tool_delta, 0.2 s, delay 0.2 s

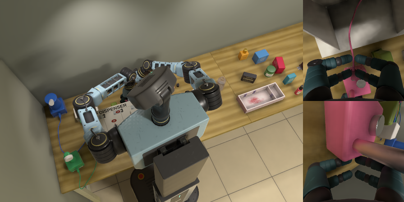R -198 1435 851, -69 70 -21, -62 -71 -34, 4, tips 19 -10 109, 19 10 109, -19 10 109, -19 -10 109. L -158 1379 699, 0 96 -29, -100 -1 -3, 3, tips 19 10 109, 19 -10 109, -19 -11 109, -19 11 109. Base. Camera 1472, -3 89 46, 100 3 0

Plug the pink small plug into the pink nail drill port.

R500500500500500500501t500500500i500500500m500500500r500500500 L493489555506485477501i500500500m500522476r500478476 B500500500
